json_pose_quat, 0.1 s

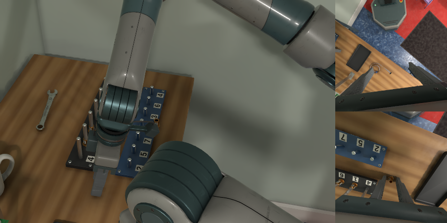R 549 -476 17, 17 -12 -98, 57 82 0, 36. L 666 -67 268, 0 0 -100, 0 100 0, 128. Camera 827 114 842, -46 -58 -67, -81 58 6
{"right": {"position": [0.549, -0.476, 0.017], "rotation": [0.101, 0.297, 0.949, -0.031], "gripper": 0.036}, "left": {"position": [0.666, -0.067, 0.268], "rotation": [0.001, 0.000, -1.000, -0.001], "gripper": 0.128}}

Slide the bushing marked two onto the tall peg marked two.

{"right": {"gripper": 0.000}, "left": {"rotation": [0.000, 0.000, -1.000, -0.001]}}
